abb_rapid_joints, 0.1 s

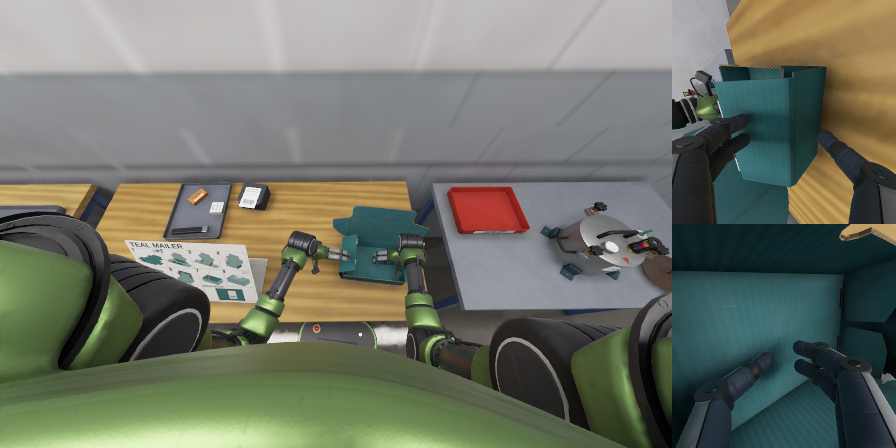R joints -2 -3 80 -5 -77 -87, 428 -139 29, 1 58 -81, 0 81 58, 20, tips 0 -19 146, 12 18 147, -12 18 147. L joints -13 -12 97 7 -73 -78, 399 31 97, 12 -75 -65, 13 66 -74, 75, tips 0 46 146, 12 -46 146, -12 -45 147. Torso joints 797. Base. Camera 92 8 983, 46 6 -89, 12 -99 0
T_ROB_R: MoveAbsJ [-1.5,-2.6,79.9,-4.6,-77.2,-87.2], vmax, fine, tool0;
T_ROB_R: g_MoveTo 20.4;
T_ROB_R: Set_thumb [0.0,-19.2,145.6];
T_ROB_R: Set_index [11.5,18.3,146.5];
T_ROB_R: Set_middle [-11.5,18.2,146.7];
T_ROB_L: MoveAbsJ [-13.4,-12.5,96.9,6.7,-72.8,-78.4], vmax, fine, tool0;
T_ROB_L: g_MoveTo 74.5;
T_ROB_L: Set_thumb [0.0,46.1,145.7];
T_ROB_L: Set_index [11.5,-46.0,146.5];
T_ROB_L: Set_middle [-11.5,-44.9,146.9];
Set_torso [797.0];
Set_base [0.0,0.0,0.0];

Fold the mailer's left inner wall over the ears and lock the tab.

T_ROB_R: MoveAbsJ [-1.7,-2.3,77.8,-4.0,-75.8,-87.2], vmax, fine, tool0;
T_ROB_R: g_MoveTo 46.4;
T_ROB_R: Set_thumb [0.0,-44.6,150.0];
T_ROB_R: Set_index [11.5,17.6,146.5];
T_ROB_R: Set_middle [-11.5,18.5,146.8];
T_ROB_L: MoveAbsJ [-22.5,-10.4,94.2,-1.8,-73.7,-67.2], vmax, fine, tool0;
T_ROB_L: g_MoveTo 71.3;
T_ROB_L: Set_thumb [0.0,43.2,145.7];
T_ROB_L: Set_index [11.5,-44.0,146.5];
T_ROB_L: Set_middle [-11.5,-41.9,146.9];
Set_torso [795.9];
Set_base [0.0,-0.1,0.0];
